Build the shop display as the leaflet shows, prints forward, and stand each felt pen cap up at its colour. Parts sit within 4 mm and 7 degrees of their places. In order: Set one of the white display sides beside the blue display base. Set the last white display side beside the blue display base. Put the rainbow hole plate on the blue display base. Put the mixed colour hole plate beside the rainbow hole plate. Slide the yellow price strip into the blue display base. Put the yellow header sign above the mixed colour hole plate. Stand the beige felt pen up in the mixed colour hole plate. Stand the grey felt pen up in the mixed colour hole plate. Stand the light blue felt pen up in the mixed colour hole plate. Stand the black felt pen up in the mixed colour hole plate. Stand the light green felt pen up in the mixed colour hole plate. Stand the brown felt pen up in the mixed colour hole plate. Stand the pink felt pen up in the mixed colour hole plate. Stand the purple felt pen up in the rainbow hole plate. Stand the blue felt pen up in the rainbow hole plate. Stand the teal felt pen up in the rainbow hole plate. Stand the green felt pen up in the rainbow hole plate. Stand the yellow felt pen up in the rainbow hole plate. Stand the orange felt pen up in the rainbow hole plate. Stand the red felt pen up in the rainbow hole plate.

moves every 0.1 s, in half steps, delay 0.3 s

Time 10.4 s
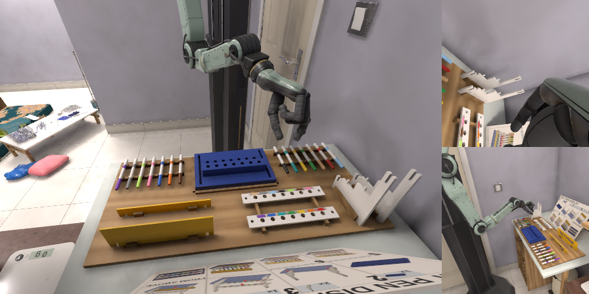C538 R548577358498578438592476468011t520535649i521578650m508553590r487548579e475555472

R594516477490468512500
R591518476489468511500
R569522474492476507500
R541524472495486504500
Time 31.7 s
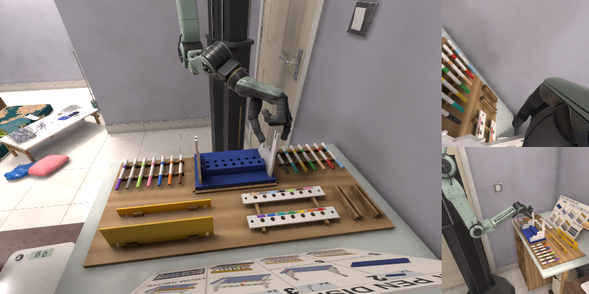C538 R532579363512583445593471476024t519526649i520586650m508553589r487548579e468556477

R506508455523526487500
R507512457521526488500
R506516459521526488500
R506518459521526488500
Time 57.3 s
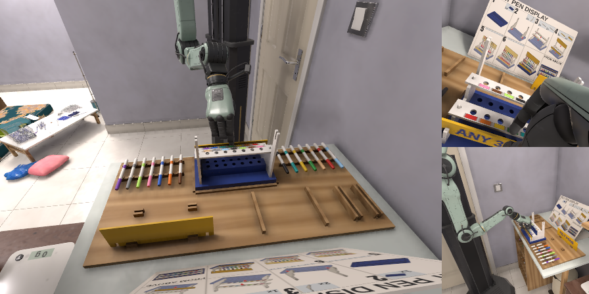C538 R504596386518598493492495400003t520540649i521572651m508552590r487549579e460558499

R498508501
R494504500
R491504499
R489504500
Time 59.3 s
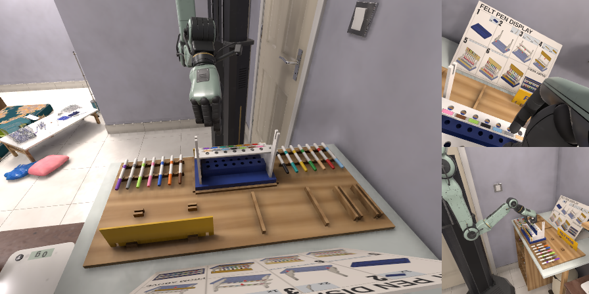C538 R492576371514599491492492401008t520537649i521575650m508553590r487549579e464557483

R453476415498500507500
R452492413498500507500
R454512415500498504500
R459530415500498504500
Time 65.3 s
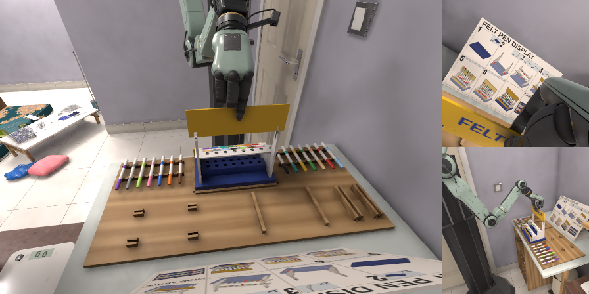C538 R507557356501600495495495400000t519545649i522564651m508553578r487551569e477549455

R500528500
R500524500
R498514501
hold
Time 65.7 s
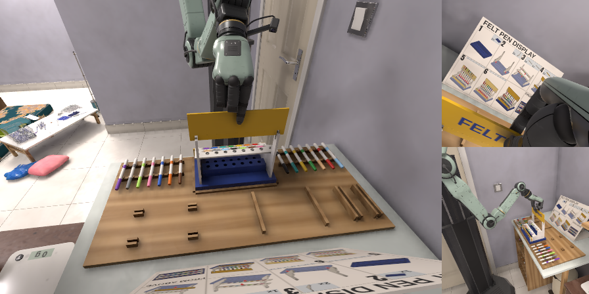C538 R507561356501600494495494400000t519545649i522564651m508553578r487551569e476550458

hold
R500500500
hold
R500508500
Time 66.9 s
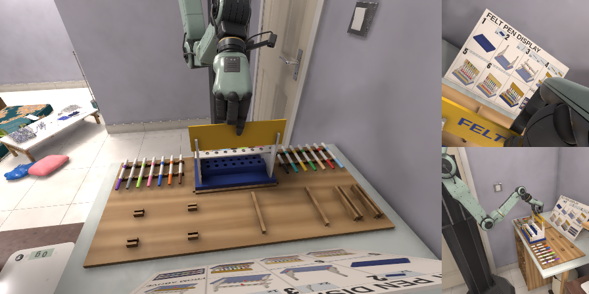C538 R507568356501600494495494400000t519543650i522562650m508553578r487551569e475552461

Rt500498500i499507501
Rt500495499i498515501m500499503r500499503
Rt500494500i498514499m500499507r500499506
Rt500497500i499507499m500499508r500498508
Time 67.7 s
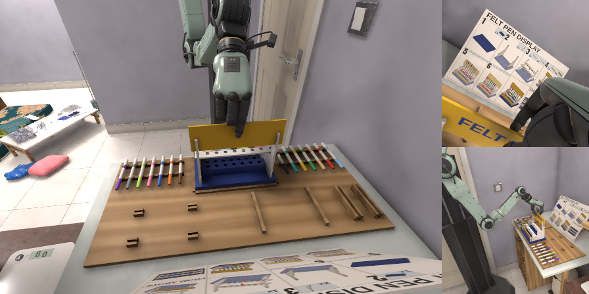C538 R507568356501600494495494400007t519538649i521575651m508552586r487549577e475552461

R534456506499484503500m500500502
R557468508499474503500t500501500i500499500
R573480511499468503500
R577490511499466503500
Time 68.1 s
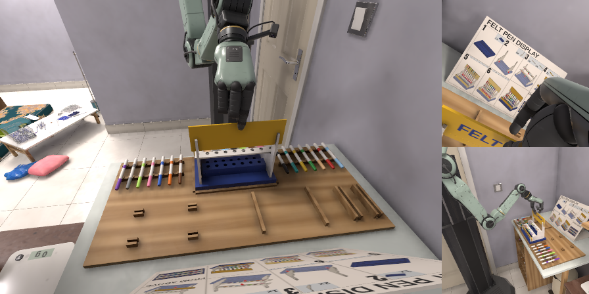C538 R510560357500600493500493400004t519540649i521573650m508552589r487549580e477550458

R578500513499464503500
R574506514499462503500
R570510514500462504500
R565516514500464504500
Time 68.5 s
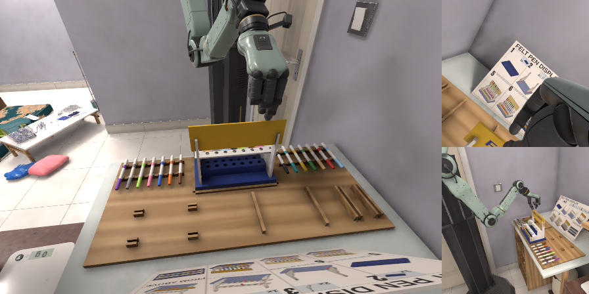C538 R527558359499600492526493404003t519540649i521572650m508552589r487549580e481549456

R560524511499464503500
R553530510499464503500
R549536509499464503500
R546540508499464503500
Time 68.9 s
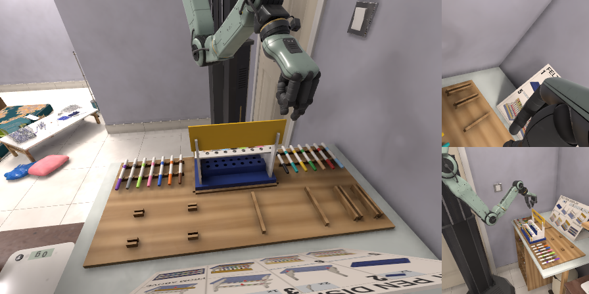C538 R542561362498600491552494415003t519540649i521572650m508552589r487549580e485548455

R541544508499462503500
R541544508499462503500
R542546510499464503500
R542546510497464503500
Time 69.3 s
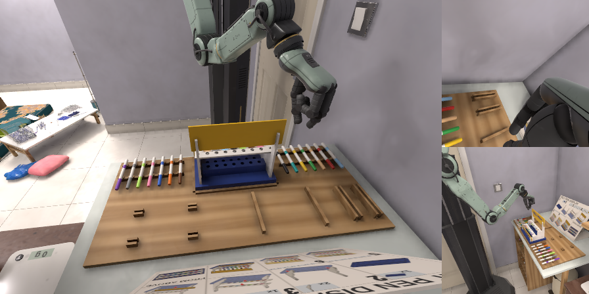C538 R553571364497599490576496436003t519540649i521572650m508552589r487549580e486547454

R540546508497464503500
R540548508497464503500
R540550508499464503500
R540550510499464503500
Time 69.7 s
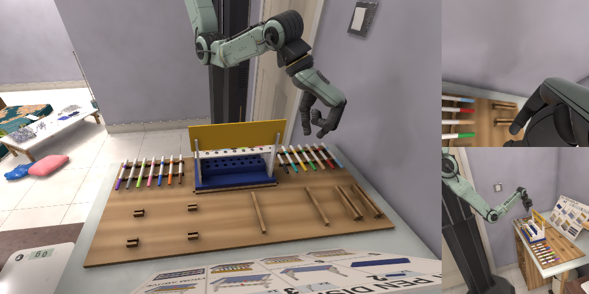C538 R561580366496599488590498456003t519540649i521572650m508552589r487549580e489545452

R538550511497464503500
R538550511496464501500
R537556512496466501500
R530560512496470501500
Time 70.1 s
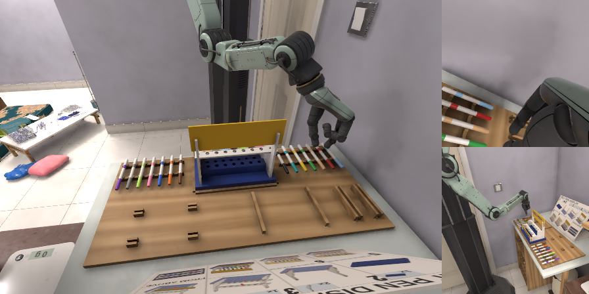C538 R571592368497599485599501486003t519540649i521572650m508552589r487549580e493541448

R518556508498480501500
R506544504500490500500
R501522502
hold
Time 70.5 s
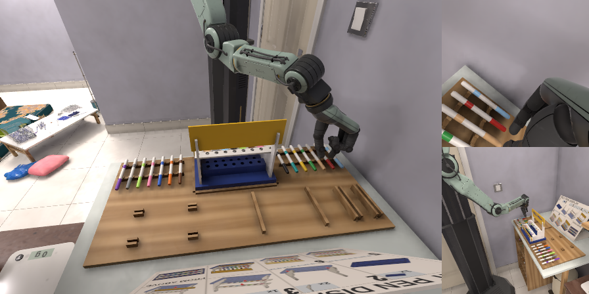C538 R577603370499598483600502504003t519540649i521572650m508552589r487549580e498537444

hold
hold
R500516500
R500528500
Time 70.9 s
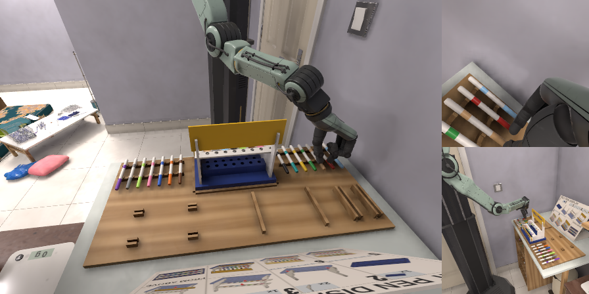C538 R577606371499598483600502506003t519540649i521572650m508552589r487549580e498537443

R500528500
R500520500
R500512500
R500504500
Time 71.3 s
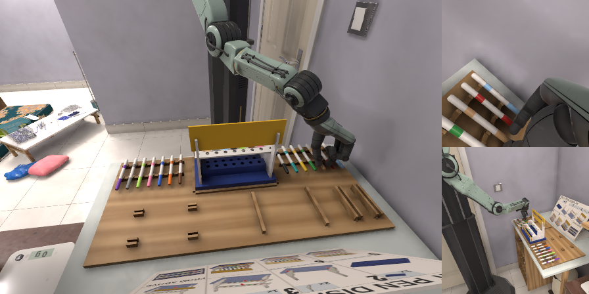C538 R577611371499599483600502506003t519540649i521572650m508552589r487549580e499536442

R500500500
Rt500503500i500497500
Rt500506500i501494500
hold
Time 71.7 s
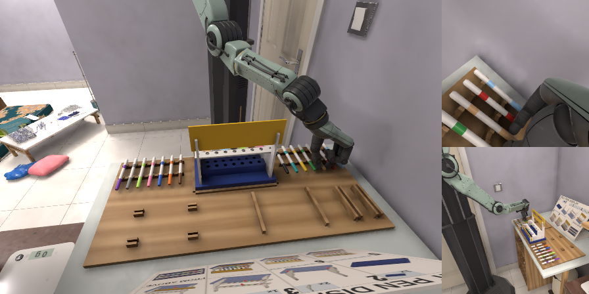C538 R577612371499598483600502506002t519540649i521572650m508552589r487549580e499535442

Rt500501500
Rt501504498i501495498m500500499r500500499
Rt501508497i501492497m500500496r500500496
R500496500
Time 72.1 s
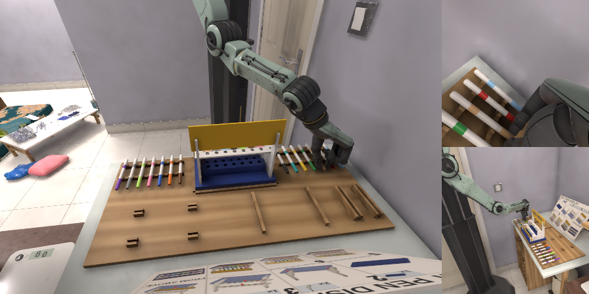C538 R577612371499598483600502506000t519543650i522569651m508552589r487549580e499535442

R498476501498502501500m500500496r500500496
R494456500494502502500m500500496r500500497
R482450498489504504500m500500496r500500497
R468454500481508507500m500500496r500500497
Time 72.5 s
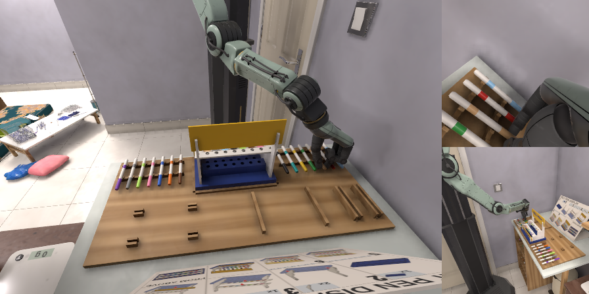C538 R577610370499598482600502505000t519544649i522568650m508552585r487549576e498536443

R458460501476514509500m500500496r500501497
R449464502470516511500
R443464503466516513500
R439464504466518513500m500501498r500501498
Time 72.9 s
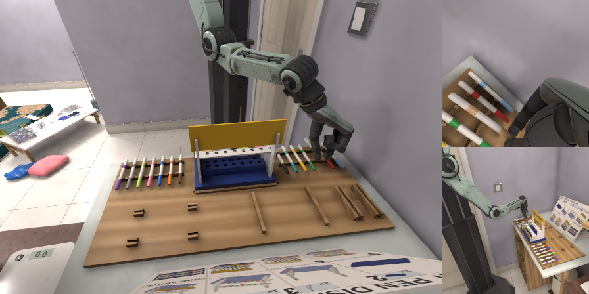C538 R571600370493595470600507498000t519544649i522568650m508552580r487549572e493544452

R440464506466518513500
R440464506466518513500
R438466507466518513500
R436466507466518513500
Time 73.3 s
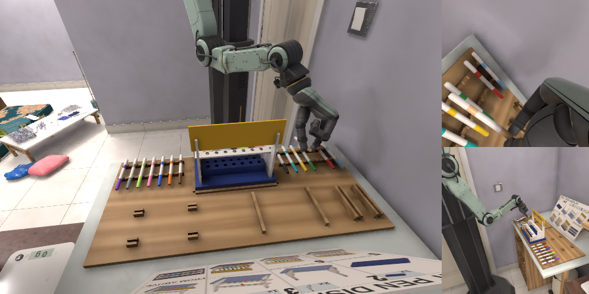C538 R557591370480584449598512483000t519544649i522568650m508553578r487550570e485551465

R436466505466516513500
R436466505466516513500
R434466502465518514500
R435466499465516514500
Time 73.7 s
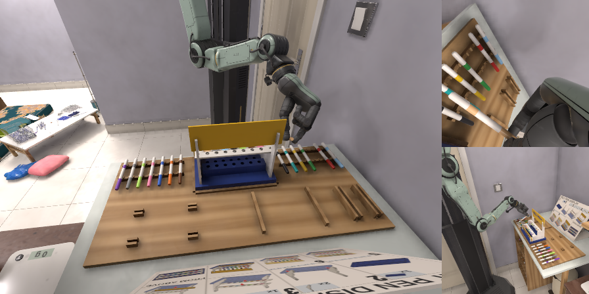C538 R543583370467567434593514467000t519544649i522568650m508553578r487550569e477555477

R435468497465516514500
R432470496465516514500
R431472494465516514500
R431474492465516514500
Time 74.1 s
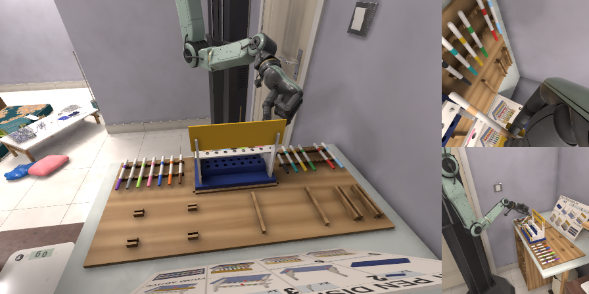C538 R528574370453545424587511453000t519544649i522568650m508553578r487550569e469557486

R429476489465514514500
R429476487465512514500
R429478487465512514500
R426478486465514515500
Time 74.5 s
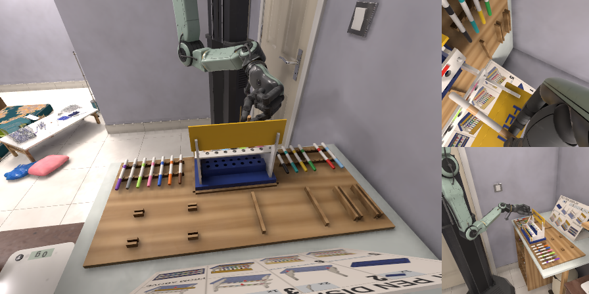C538 R512567368441520422581505441000t519544649i522568650m508553578r487550569e463558493

R428482485467514515500
R434488485469512514500
R451504489476508511500
R472524494486506508500
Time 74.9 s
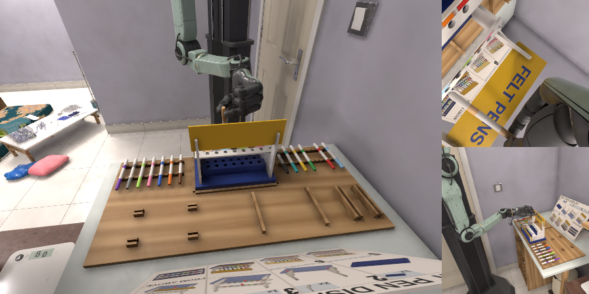C538 R494560365432492427574495433000t519544649i522568650m508553578r487550569e460558497

R489524498
R497512499
R500504500500500500500
hold
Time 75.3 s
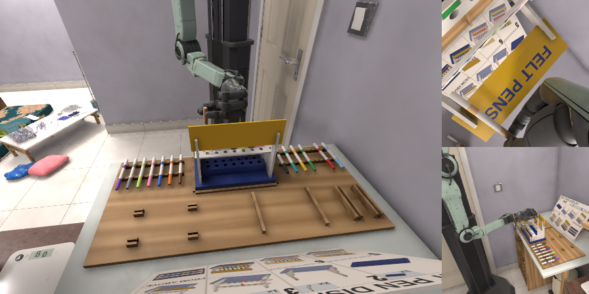C538 R488562363431483430572492431000t519544649i522568650m508553578r487550569e460558496

hold
R498504501
R498510501497500499500
R498514501
R500512500
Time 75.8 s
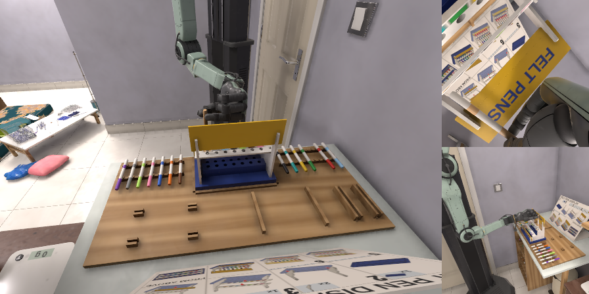C538 R488563363431482430572492431000t519544649i522568650m508553578r487550569e460558496

R500510500
R500510500
R500506500
hold
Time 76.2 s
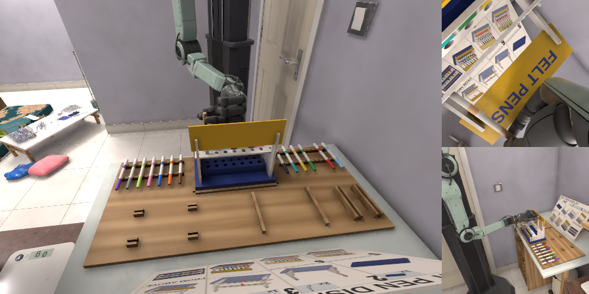C538 R488566364430482430572490431000t519544649i522568650m508553578r487550569e460558496

hold
R500528500
R500554500
R500556500
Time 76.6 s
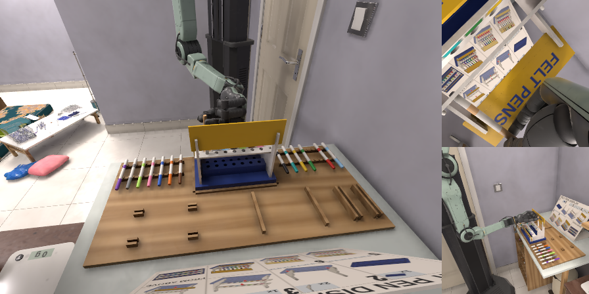C538 R488567364430482430572490431000t519544649i522568650m508553578r487550569e460558496

R501546497t501506499i501494499
R500534500t500502500i500498500
R498522501t500499500i500500499
R500512500i500501499
